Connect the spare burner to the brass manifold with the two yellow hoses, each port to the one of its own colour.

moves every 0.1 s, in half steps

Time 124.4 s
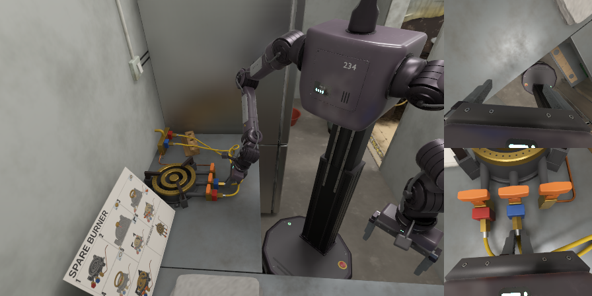C538 R489721460451587504508500600011e518625533 L593654334500600500435500576110e661560338

R508498500
hold
hold
R508498502
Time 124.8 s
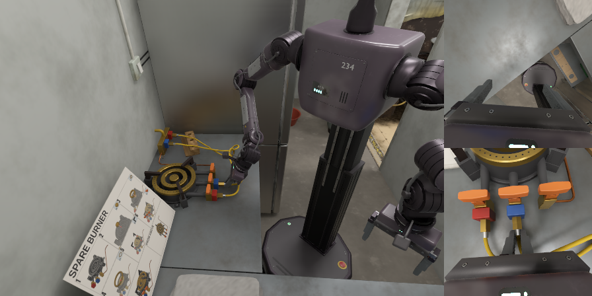C538 R489722459450586505509500600011e517625532 L593655334500600500435500576110e662560338

R508498502500500500526
hold
hold
hold
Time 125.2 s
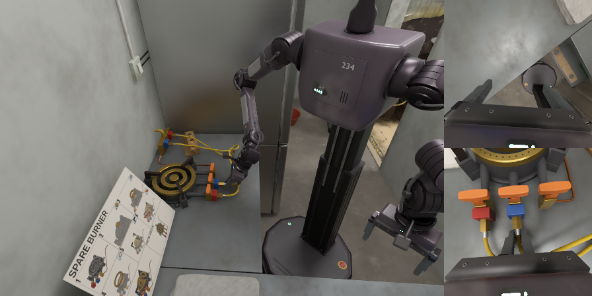C538 R490722460450586505508500600021e517625532 L593655334500600500435500576110e662560338

hold
hold
R502498501
R508488500
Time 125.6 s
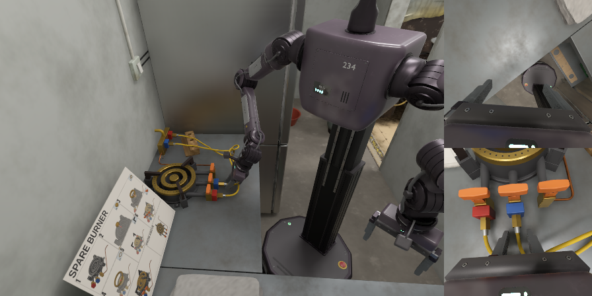C538 R491721459450586505509500600037e517625532 L593655334500600500435500576110e662560338

R516472501500500500529
R525454501
R532436499
R534420497
